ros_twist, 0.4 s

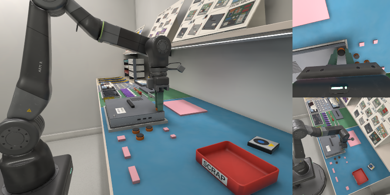R 538 -12 65, 0 0 -100, -9 -100 0, 24. Base. Camera 322 -582 256, 27 93 -24, 96 -29 -3

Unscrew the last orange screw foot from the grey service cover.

twist: {linear: {x: 0.000, y: 0.000, z: 0.001}, angular: {x: 0.00, y: 0.00, z: -1.23}}
gripper: {position: 0.039}
cmd_vel: {linear: {x: 0.000, y: 0.000}, angular: {z: 0.000}}
